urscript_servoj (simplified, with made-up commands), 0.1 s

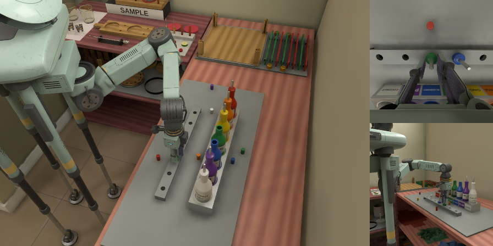R joints -30 106 84 123 73 86 110, 554 -219 69, 0 0 -100, 40 91 0, 27. Torso joints 609. Base. Camera 554 -883 981, 4 67 -74, 99 -10 -4
servoj([-0.5218, 1.8515, 1.4709, 2.1520, 1.2827, 1.4999, 1.9233])
rq_move(198)
set_torso([0.609])
set_base([0.000, 0.000, 0.0000])

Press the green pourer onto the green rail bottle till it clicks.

rq_move(255)
set_base([0.000, 0.000, 0.0001])
